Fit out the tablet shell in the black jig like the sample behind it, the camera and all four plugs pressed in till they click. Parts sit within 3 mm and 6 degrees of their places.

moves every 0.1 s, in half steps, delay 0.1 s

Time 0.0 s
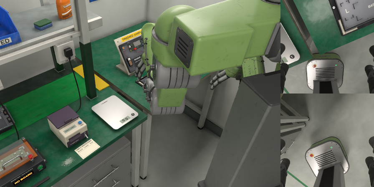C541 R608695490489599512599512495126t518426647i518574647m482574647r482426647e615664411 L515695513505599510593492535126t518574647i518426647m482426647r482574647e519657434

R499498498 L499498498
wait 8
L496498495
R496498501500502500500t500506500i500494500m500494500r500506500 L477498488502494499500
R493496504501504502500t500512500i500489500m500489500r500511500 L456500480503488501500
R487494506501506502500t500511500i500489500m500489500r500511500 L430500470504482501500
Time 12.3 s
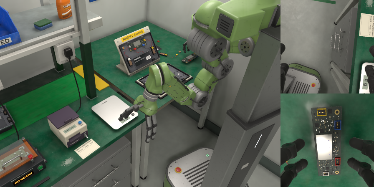C541 R591735633500600500569500428068t518458644i518542644m482542644r482459644e625677563 L499695421468593479425489565126t518574647i518426647m482426647r482574647e565689465

hold
hold
R499500498
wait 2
R501498497
hold
R501508497
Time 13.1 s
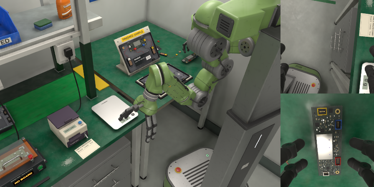C541 R591735632500600500569500428068t518458644i518542644m482542644r482459644e625678563 L499695421468593479425489565126t518574647i518426647m482426647r482574647e565689465

R501526496500498500500
R500538494500496500500
R501534496
R501528497501498502500
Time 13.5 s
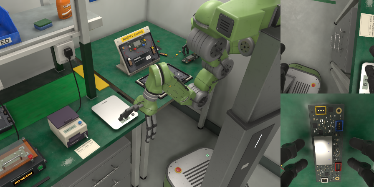C541 R591742632500600500571500429068t518458644i518542644m482542644r482459644e625679563 L499695421468593479425489565126t518574647i518426647m482426647r482574647e565689465

R501522497
R501514497
R501506497
hold
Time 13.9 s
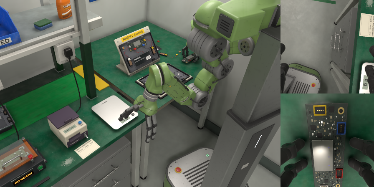C541 R591744632500600500571500429068t518458644i518542644m482542644r482458644e625680563 L499695421468593479425489565126t518574647i518426647m482426647r482574647e565689465

hold
Rt500504494i500495493m500495493r500505493
R501504497
Rt500504493i500495493m500495493r500504493
R502496499t500503496i500498496m500498496r500502496
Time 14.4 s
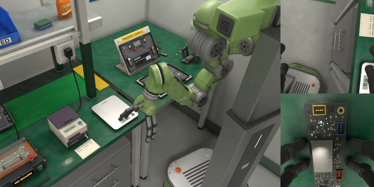C541 R591745632500600500571500430059t518462639i518537638m482537638r482464638e625680562 L499695421468593479425489565126t518574647i518426647m482426647r482574647e565689465

Rt500502497
Rt500503503i500493499m500494499r500506499
Rt500498503i500499500m500500499r500500499
Rt500501499i500499500m500499500r500501500
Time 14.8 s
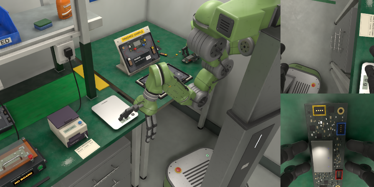C541 R591745632500600500571500429052t518465638i518533635m482533635r482467635e625680562 L499695421468593479425489565126t518574647i518426647m482426647r482574647e565689465

Rt500499498i500503500m500502500r500498500
Rt500501497i500502500
Rt500502496i500499496m500498496r500502496
Rt500505495i500496496m500496496r500504496
Ri500495497m500496497r500504497
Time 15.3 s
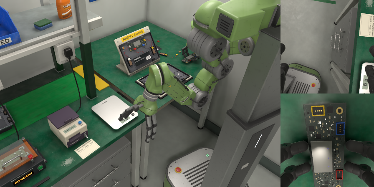C541 R591745632500600500571500429049t518467633i518532632m482532632r482468632e625680562 L499695421468593479425489565126t518574647i518426647m482426647r482574647e565689465

Rt500503498i500496499m500496499r500504499
Ri500499500m500496500r500504500
Rt500499503i500497499m500497499r500503499
Rt500501502i500494498m500494498r500506498
hold
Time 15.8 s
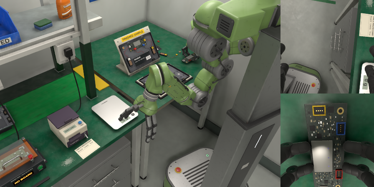C541 R591745632500600500571500429045t518469633i518530631m482530631r482470631e625680562 L499695421468593479425489565126t518574647i518426647m482426647r482574647e565689465

hold
Rt500502500i500494498r500507497
Rt500503499i500493497m500493497r500508496
R501490497t500504499i500492497m500492497r500509496
R501478497
R499466496i500492497m500492497r500510496
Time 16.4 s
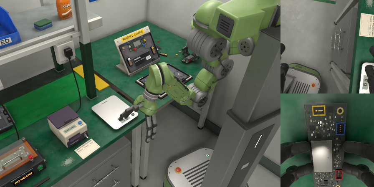C541 R591744631500600500571500429045t518469633i518529631m482530630r482470631e625680562 L499695421468593479425489565126t518574647i518426647m482426647r482574647e565689465

R496462493
R496472495
hold
hold
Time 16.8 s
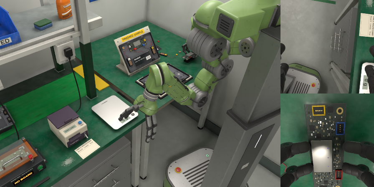C541 R590738631500600500571501430045t518469633i518529631m482530630r482470631e625679562 L499695421468593479425489565126t518574647i518426647m482426647r482574647e565689465

R502498499
R499496496
R487486485
R470476470503500501500
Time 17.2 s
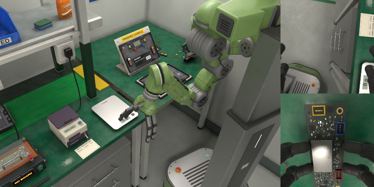C541 R589737630500600500571500429045t518469633i518529631m482530630r482470631e624679561 L499695421468593479425489565126t518574647i518426647m482426647r482574647e565689465

R447476450
R429480432503500503500
R420484425505500503500
R417486421503500503500
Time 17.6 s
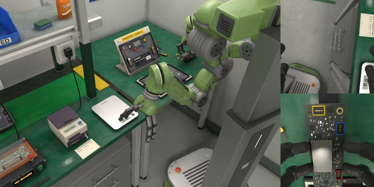C541 R577733619498600503571503429045t518469633i518529631m482530630r482470631e622681555 L499695421468593479425489565126t518574647i518426647m482426647r482574647e565689465

R417490423503500503500
R417496423503500503500
R417504423504500505500
R419510423504500505500
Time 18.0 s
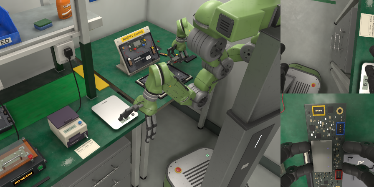C541 R557732601496600506571507429045t518469633i518529631m482530630r482470631e615684545 L499695421468593479425489565126t518574647i518426647m482426647r482574647e565689465

R420514425504500505500
R418514425504502505500
R422520426503502503500t500505498m500492498
R430524432503500503500
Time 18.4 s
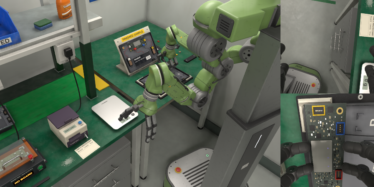C541 R539736585494599509570511429045t518469633i518529631m482530630r482470631e608684538 L499695421468593479425489565126t518574647i518426647m482426647r482574647e565689465

R448526449
R469526468
R487516485
R499504496
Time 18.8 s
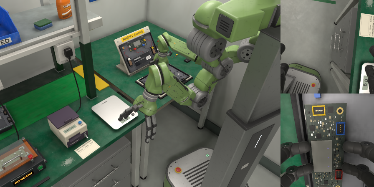C541 R531741577493599510570512429045t518469632i518530631m482530631r482470631e604684536 L498695421468593479425489565126t518574647i518426647m482426647r482574647e565689465

hold
hold
R502498499
hold
R504502501
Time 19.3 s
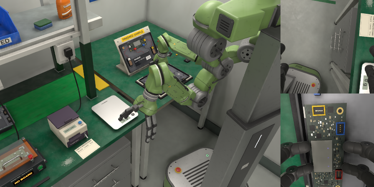C541 R531741577493599510570512429045t518469632i518530631m482530631r482470631e604684536 L498695421468593479425489565126t518574647i518426647m482426647r482574647e565689465

R509508503
R509514503499498503500
R504514501
R502510499500500500500
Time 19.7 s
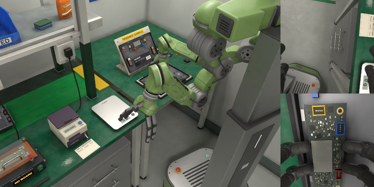C541 R532744577492599509570512430045t518469632i518530631m482530631r482470631e605685536 L499695421468593479425489565126t518574647i518426647m482426647r482574647e565689465

R502504499
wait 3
Rt500502499i500496499m500496499r500505498
Rt500500501i500499500m500499500r500501500
Rt500499501i500501500m500501500r500499500
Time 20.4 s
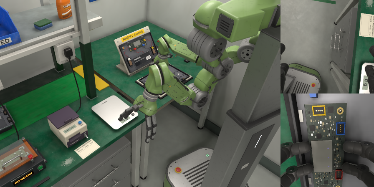C541 R532744577492599510570512430045t518469632i518530631m482530631r482470631e605685536 L499695421468593479425489565126t518574647i518426647m482426647r482574647e565689465

Rt500499502i500502500m500502500r500498500
Rt500497504i500503501m500503501r500497501
hold
Ri500502501
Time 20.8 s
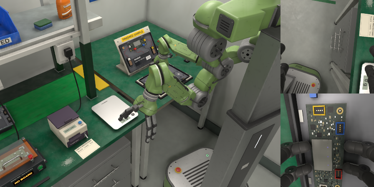C541 R532744577492599510570513430047t518469634i518532631m482532631r482468631e605685536 L499695421468593479425489565126t518574647i518426647m482426647r482574647e565689465

Rr500499501
Rt500497500
Rt500496500
Rt500497499
Rt500497499
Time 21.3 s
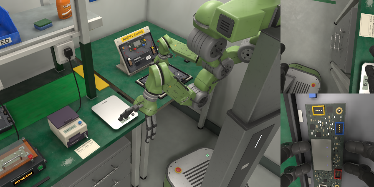C541 R532744577492599510570513430049t518468634i518533632m482532631r482466633e605685535 L499695421468593479425489565126t518574647i518426647m482426647r482574647e565689465

R501496502t500497499
R501486502m500501501
R501468502t500498500
R503450501t500500501i500502502m500502502r500499501
R511446513501512504500
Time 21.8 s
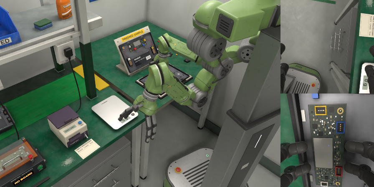C541 R532740578492599510570512430052t518465633i518533632m482533632r482466633e605684536 L498695421468593479425489565126t518574647i518426647m482426647r482574647e565689465

R523454535501532510500
R533470552502548514500
R535484565503554516500
R537494566501554516500
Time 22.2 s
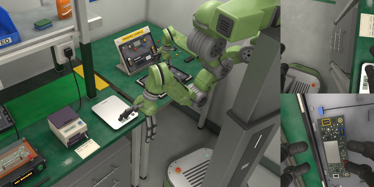C541 R536731586487598514549518415054t518466634i518535634m482535634r482465633e609685538 L499695421468593479425489565126t518574647i518426647m482426647r482574647e565689465

R537494566500554519500
R537492564500556521500
R537494564500556521500
R537496564498554520500
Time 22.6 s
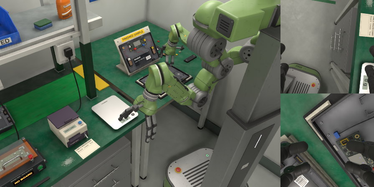C541 R542730599481596519513522403054t518466634i518535634m482535634r482465634e614687540 L498695421468593479425489565126t518574647i518426647m482426647r482574647e565689465

R535496565496554520500
R535498566495554516500
R535500566494556514500
R535502566493556513500
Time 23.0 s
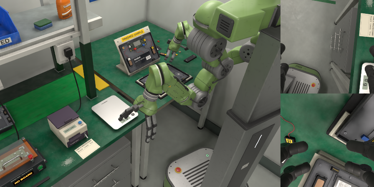C541 R551730615477594525466517407054t518466634i518535634m482535634r482465634e618688546 L499695421468593479425489565126t518574647i518426647m482426647r482574647e565689465

R535504565495556510500
R535504565494556508500
R535506565494556506500
R535506566495556506500
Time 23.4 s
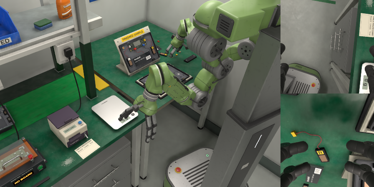C541 R558731629482594529430509429054t518466634i518535634m482535634r482465634e617684553 L499695421468593479425489565126t518574647i518426647m482426647r482574647e565689465

R535506565496556508500
R532506561497552509500
R529504554499548509500
R524502543500538506500
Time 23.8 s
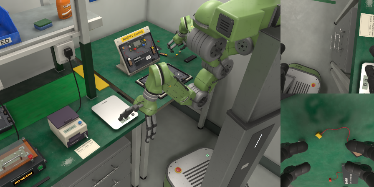C541 R565733643489594532408502461054t518466634i518535634m482535634r482465634e616679561 L499695421468593479425489565126t518574647i518426647m482426647r482574647e565689465

R517502528501526504500
R511500513501514502500
hold
R502498499
